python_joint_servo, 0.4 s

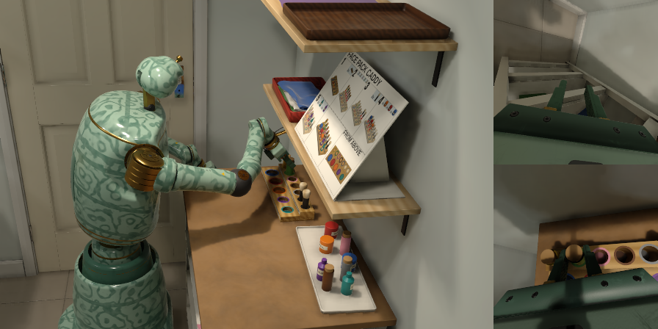R joints 87 -6 -68 73 60 -102 -88, 666 97 866, 64 11 -76, 14 -99 -2, 29. L joints -11 54 -14 127 28 -64 -24, 410 333 622, 56 0 -83, 83 0 56, 35. Torso joints 173. Base. Camera 154 -1751 1896, 16 86 -48, 99 -16 4
right.servo_j([1.524, -0.101, -1.181, 1.281, 1.047, -1.787, -1.535])
right.gripper.move(0.029)
left.servo_j([-0.186, 0.945, -0.245, 2.225, 0.491, -1.111, -0.424])
left.gripper.move(0.035)
torso.move(0.173)
base.move(0.000, 0.000, 0.000)

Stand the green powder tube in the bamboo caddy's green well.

right.servo_j([1.508, -0.097, -1.195, 1.278, 1.025, -1.762, -1.539])
right.gripper.move(0.019)
